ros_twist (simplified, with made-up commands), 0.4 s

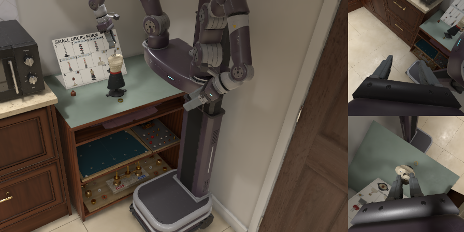R 151 -475 1131, -25 27 -93, 73 68 0, 21. L 252 331 1234, 42 -58 -70, -82 -58 -1, 69. Base. Camera 941 1085 1884, -52 -63 -58, -80 59 7

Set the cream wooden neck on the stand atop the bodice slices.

right_twist: {linear: {x: -0.026, y: 0.008, z: -0.045}, angular: {x: 0.02, y: 0.00, z: 0.23}}
right_gripper: {position: 0.001}
left_twist: {linear: {x: -0.001, y: 0.001, z: 0.000}, angular: {x: 0.00, y: 0.00, z: 0.00}}
left_gripper: {position: 0.069}
cmd_vel: {linear: {x: 0.000, y: 0.000}, angular: {z: 0.000}}
